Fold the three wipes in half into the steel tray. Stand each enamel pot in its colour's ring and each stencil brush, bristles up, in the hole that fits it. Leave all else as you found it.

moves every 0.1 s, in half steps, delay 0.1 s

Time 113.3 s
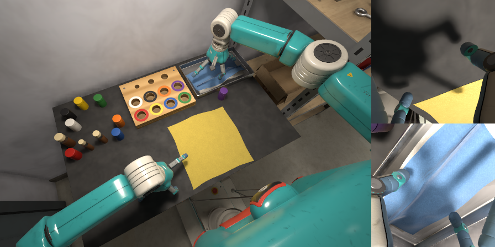C566 R537649380505600502456500590074t500454623i601500603m500541623r404500608e588586331 L487655269512599511431500573089t500552623i601500603m500449624r402500607e424605217

R491486493
R485480489
R480476486
R474472482
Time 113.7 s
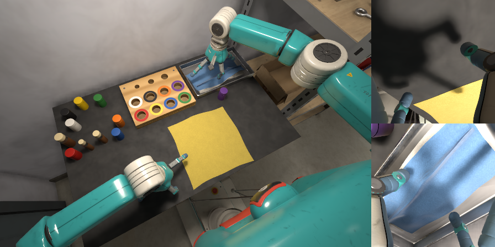C566 R534647379505600502456501590074t500454623i601500603m500541623r404500608e585585330 L487655269512599511431500573089t500552623i601500603m500449624r402500607e424605217

R471468479
R472468483
R475472486502500499500
R482480487
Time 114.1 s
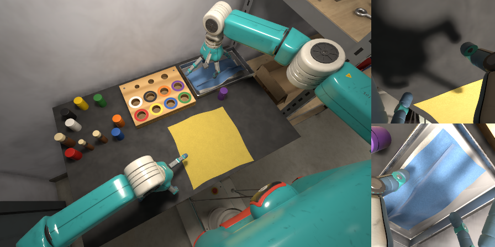C566 R528641375505600502456500590074t500454623i601500603m500541623r404500608e580582326 L487655269512599511431500573089t500552623i601500603m500449624r402500607e424605217

R490486491
R494490496
hold
hold
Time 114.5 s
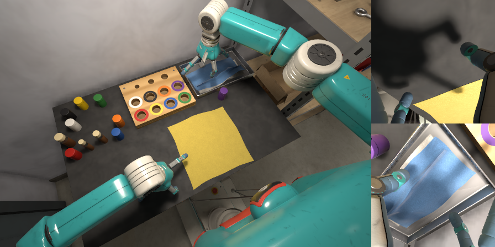C566 R526638374505600503456500590074t500454623i601500603m500541623r404500608e577582325 L487655269512599511431500573089t500552623i601500603m500449624r402500607e424605217

hold
hold
hold
Rt500509501
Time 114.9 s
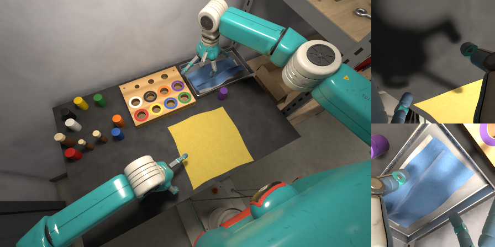C566 R526638374505600503456500590074t500454623i601500603m500541623r404500608e577582325 L487655269512599511431500573089t500552623i601500603m500449624r402500607e424605217

Rt500504503
Rt500504502
Rt500505502
Rt500508501
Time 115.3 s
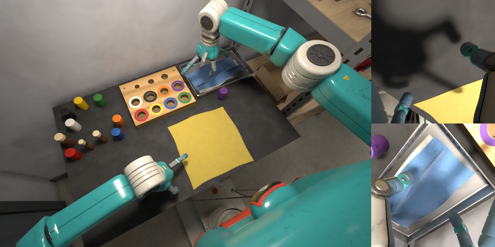C566 R526638374505600503456500590069t500459626i601500603m500541623r404500608e577582325 L487655269512599511431500573089t500552623i601500603m500449624r402500607e424605217

Rt500508501
Rt500509500
Rt500510499
Rt500510499
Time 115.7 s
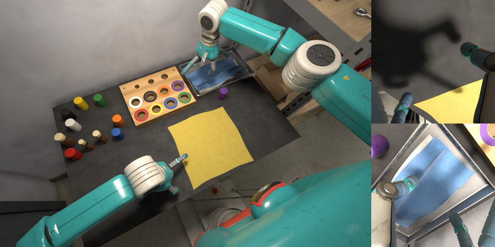C566 R526638374505600503456500590058t500469626i601500603m500541623r404500608e577582325 L487655269512599511431500573089t500552623i601500603m500449624r402500607e424605217

Rt500510498
Rt500509498
Rt500509498
R501498497
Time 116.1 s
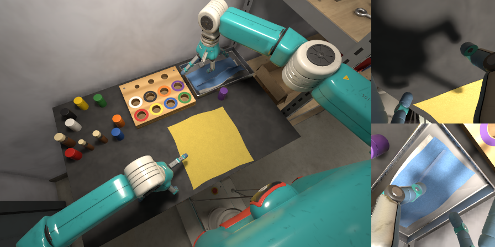C566 R526638374505600503456500590046t500481624i601500603m500541623r404500608e577582325 L487655269512599511431500573089t500552623i601500603m500449624r402500607e424605217

R500502496499500503500t500504499
R500506494498500505500
R499512492496500508500
R498516488495500510500
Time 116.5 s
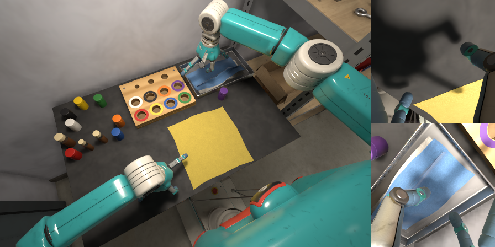C566 R525640373503600502455500590041t500486623i601500603m500541623r404500608e581582327 L487655269512599511431500573089t500552623i601500603m500449624r402500607e424605217

R498522488494502513500
R498526488492500514500
R498528490492500514500
R500526494494500513500
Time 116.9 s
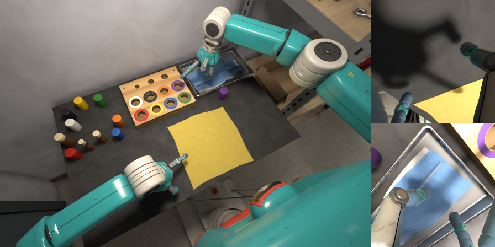C566 R524646371494600497456500590041t500486623i601500603m500541623r404500608e587586331 L487655269512599511431500573089t500552623i601500603m500449624r402500607e424605217

R500528496496500508500
R499528498
R499526496
R499522498
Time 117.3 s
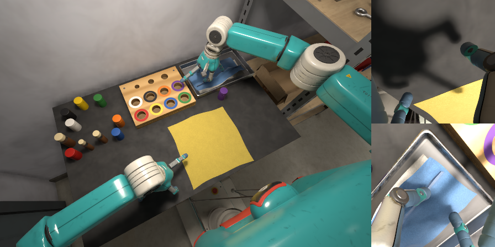C566 R524653370489599494456500590041t500486623i601500603m500541623r404500608e589590331 L487655269512599511431500573089t500552623i601500603m500449624r402500607e424605217

R502518499
R502510499
R499502498
hold
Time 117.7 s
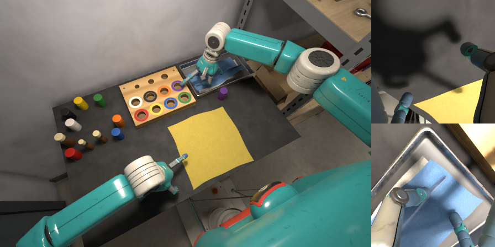C566 R524656370489599495456500590041t500486623i601500603m500541623r404500608e588592331 L487655269512599511431500573089t500552623i601500603m500449624r402500607e424605217

hold
hold
R502498499
R501500497
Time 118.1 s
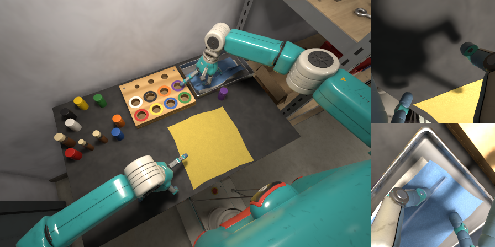C566 R524657370489599495456500590041t500486623i601500603m500541623r404500608e588592331 L487655269512599511431500573089t500552623i601500603m500449624r402500607e424605217

R501502497
R499502498
R499502498
hold
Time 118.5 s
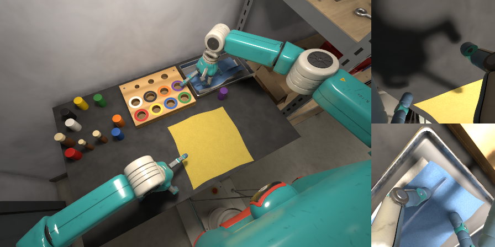C566 R524657370489599495456500590041t500486623i601500603m500541623r404500608e587593330 L487655269512599511431500573089t500552623i601500603m500449624r402500607e424605217

R502502499
R502502499
R499502498
R499502498
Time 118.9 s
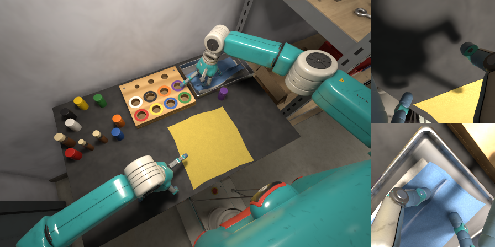C566 R524658370489599495456500590041t500486623i601500603m500541623r404500608e587593330 L487655269512599511431500573089t500552623i601500603m500449624r402500607e424605217

R501502497
R501502497
hold
hold
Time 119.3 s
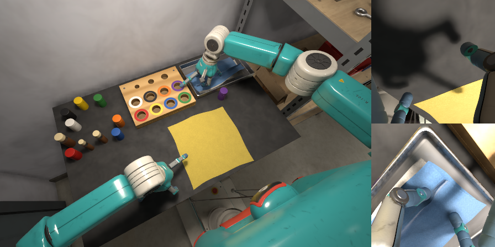C566 R524659370489599495456499590041t500487623i601500603m500541623r404500608e587593330 L487655269512599511431500573089t500552623i601500603m500449624r402500607e424605217

R501502497
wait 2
Rt500496499
hold
Rt500495499
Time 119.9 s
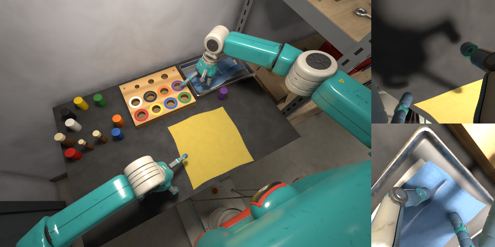C566 R524659370489599495456499590043t500484622i601500603m500541623r404500608e587593330 L487655269512599511431500573089t500552623i601500603m500449624r402500607e424605217

R501502497t500493500
Rt500492501
Rt500491501
Rt500491501
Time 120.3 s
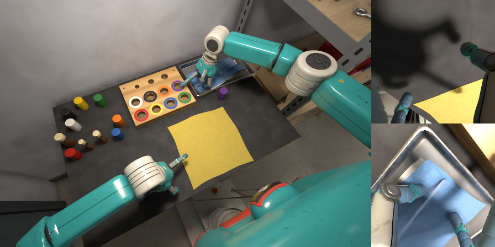C566 R524659370489599495456499590050t500477622i601500603m500540623r404500608e587594330 L487655269512599511431500573089t500552623i601500603m500449624r402500607e424605217

Rt500490501
Rt500490501
Rt500490501
Rt500490501
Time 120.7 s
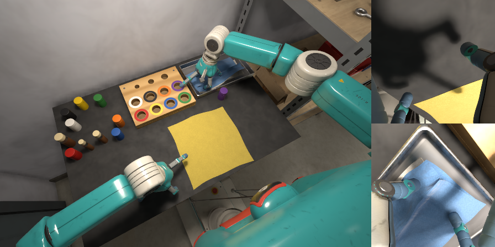C566 R524659370489599495456499590058t500468623i601500603m500539623r404500608e587593330 L487655269512599511431500573089t500552623i601500603m500449624r402500607e424605217

Rt500490500
Rt500490500
Rt500491500
hold
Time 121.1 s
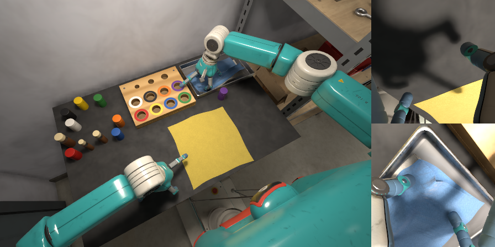C566 R524659370489599495456500590065t500460623i601500603m500539623r404500608e587594330 L487655269512599511431500573089t500552623i601500603m500449624r402500607e424605217

hold
hold
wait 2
R502494499
R502488499
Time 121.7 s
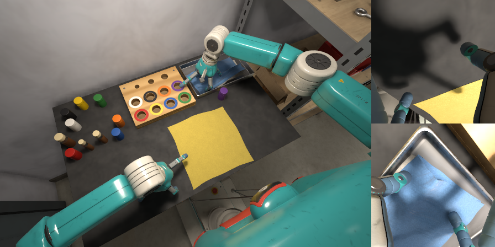C566 R524659370489599495456499590069t500456623i601500603m500539623r404500608e587593330 L487655269512599511431500573089t500552623i601500603m500449624r402500607e424605217

R502476499
R501466497
R504460499
R504456499
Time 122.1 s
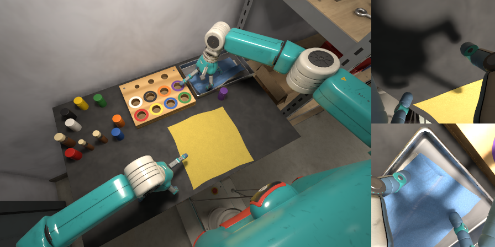C566 R524654370489599495456500590072t500456623i601500603m500541623r404500608e589590331 L487655269512599511431500573089t500552623i601500603m500449624r402500607e424605217

R502470499
hold
hold
R502490499
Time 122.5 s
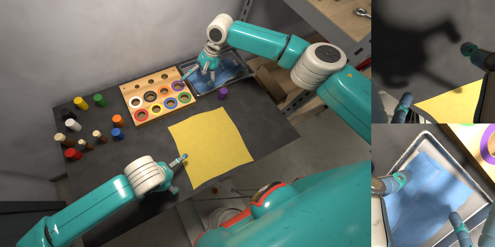C566 R524649370489599495456500590072t500456623i601500603m500541623r404500608e589589332 L487655269512599511431500573089t500552623i601500603m500449624r402500607e424605217

R502482499
R499478498
R499480498
R499480498
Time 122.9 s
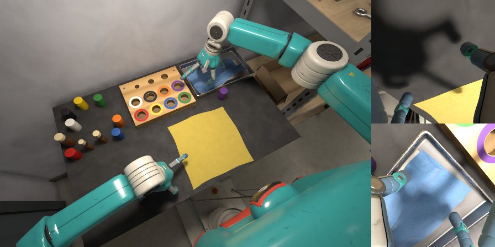C566 R524646370489599495456500590072t500456623i601500603m500541623r404500608e589587332 L487655269512599511431500573089t500552623i601500603m500449624r402500607e424605217

R501482497
R501486497
hold
hold
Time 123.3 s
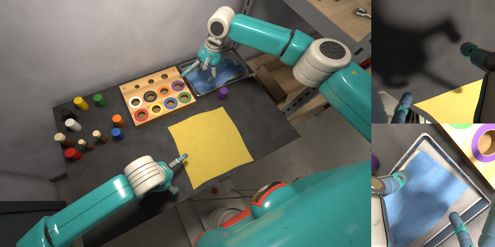C566 R524643370489599495456500590072t500456623i601500603m500541623r404500608e589586332 L487655269512599511431500573089t500552623i601500603m500449624r402500607e424605217

hold
Rt500508501r506500505
Rt500504503r507500505
Rt500504502r507500505
Rt500504502r507500505
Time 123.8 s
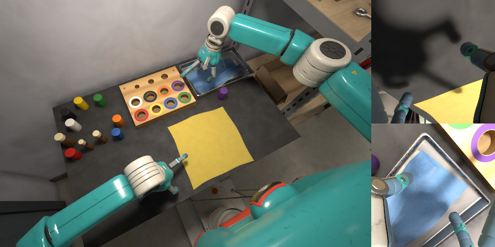C566 R524643370489599495456500590067t500460625i601500603m500541623r408500611e589586332 L487655269512599511431500573089t500552623i601500603m500449624r402500607e424605217

Rt500505502r507500505
Rt500506501r507500504
Rt500508501r507500504
Rt500509500r507500504
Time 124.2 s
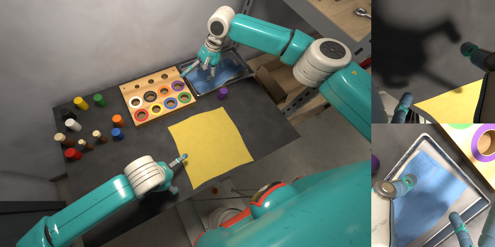C566 R524643370489599495456500590062t500466627i601500603m500541623r416500616e589586332 L487655269512599511431500573089t500552623i601500603m500449624r402500607e424605217

Rt500509499r508500504
Rt500510498r508500504
Rt500510498r507500503
Rt500509498r506500502
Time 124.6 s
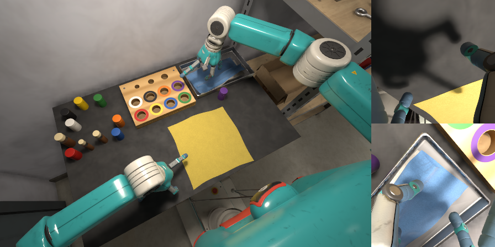C566 R524643370489599495456500590050t500477626i601500603m500541623r425500621e589586332 L487655269512599511431500573089t500552623i601500603m500449624r402500607e424605217

Rt500509498 B500500499
Rr504500501 B500500490
Rt500504499r504500501 B500500476
B500500468
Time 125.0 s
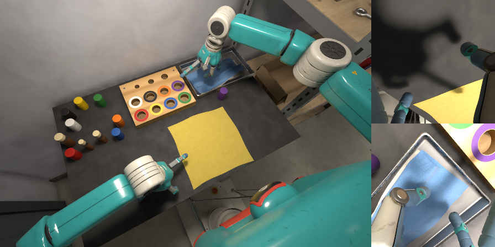C566 R526643371489599495458500591040t500487623i601500603m500541623r430500622e592586331 L487655270513599511433501574089t500552623i601500603m500449624r402500607e424605222

R504498500r503500500 B500498475
R502498499r503500500
R497496497r503500500
Rr503500500
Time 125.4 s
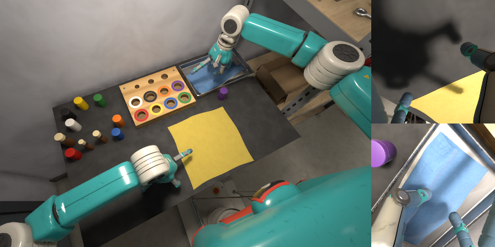C566 R534644373489599495463500593039t500488623i601500603m500541623r434500623e597586330 L489655274513599510437501578089t500552623i601500603m500449624r402500607e424605228

Rr503500500
Rr503500500
hold
hold
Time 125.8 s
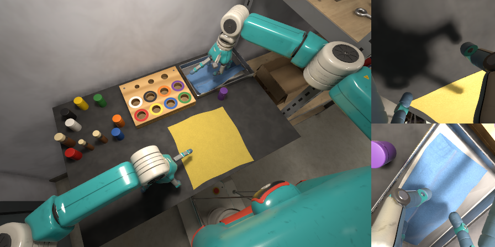C566 R534644373489599495463500593039t500488623i601500603m500541623r438500623e596586329 L489655274513599510437501578089t500552623i601500603m500449624r402500607e424605228

Rr501500500 B500500500
Re498488501
Re497474499
R501496497e496470500
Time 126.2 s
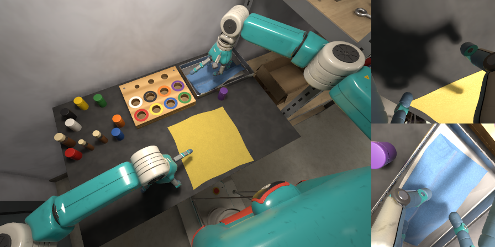C566 R534644373489599495463500593039t500488623i601500603m500541623r439500623e596583329 L489655274513599510437501578089t500552623i601500603m500449624r402500607e424605228

Re495472498
Re494474496
Re492474495
Re486478490
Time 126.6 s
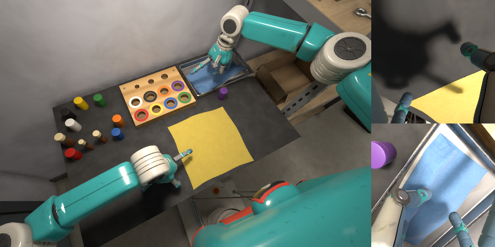C566 R534643373488599496463500593039t500488623i601500603m500541623r439500623e595577328 L489655274513599510437500578089t500552623i601500603m500449624r402500607e424605228

R501498497e484478491 Le500500500
Re483472489
R499496498500500500500e481478488
R501498497e482482487
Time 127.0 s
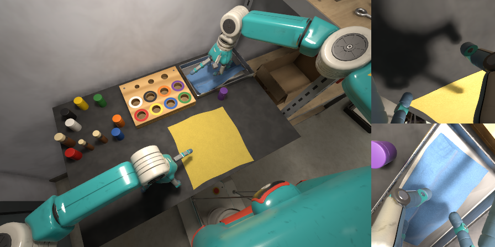C566 R534644373488599496463500593039t500488623i601500603m500541623r439500623e591572326 L489655274513599510437501578089t500552623i601500603m500449624r402500607e424605228

Re483484489
Re485486489
hold
hold
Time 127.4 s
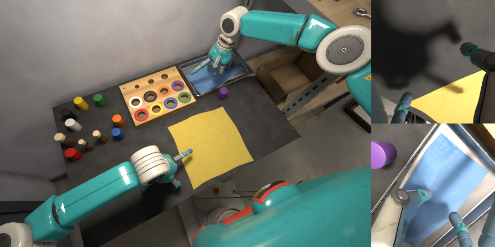C566 R534643373488599496463500593039t500488623i601500603m500541623r439500623e588569324 L489655274513599510437500578089t500552623i601500603m500449624r402500607e423605228

hold
R504498500502500495500
R508498504503498490500
R511498507506494487500
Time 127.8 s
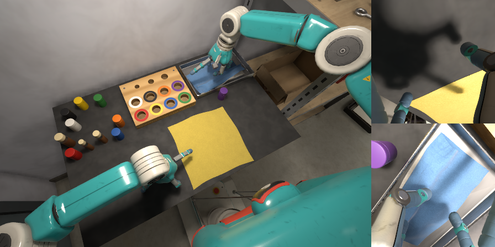C566 R535643373491600496463500593039t500488623i601500603m500541623r439500623e587570324 L489655274513599510437500578089t500552623i601500603m500449624r402500607e424605228

R515498511508494482500
R520498514511494477500e483526494
R525502516511492477500e487526494
R531502520509494484500e496522501 Le500502500
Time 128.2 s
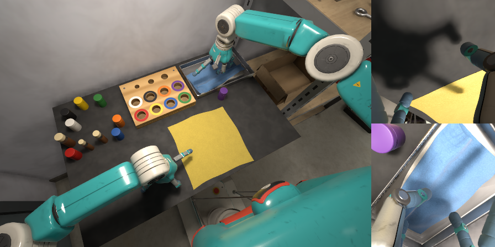C566 R539644376505600502458500591039t500488623i601500603m500541623r439500623e584575322 L489655274513599510437500578089t500552623i601500603m500449624r402500607e423605228

R534502523505498490500e509518507
R540502526e522512513
R542506527e527510515
R543504529e527510515
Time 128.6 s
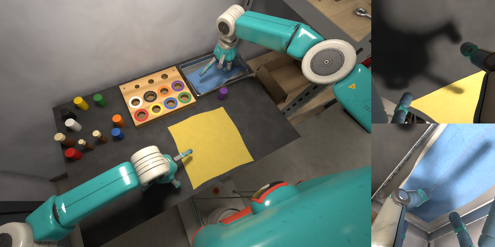C566 R547645381512599505456501590039t500488623i601500603m500541623r439500623e588577325 L489655274513599510437500578089t500552623i601500603m500449624r402500607e424605228

R539512524
R531514520
R526520514
R521526509
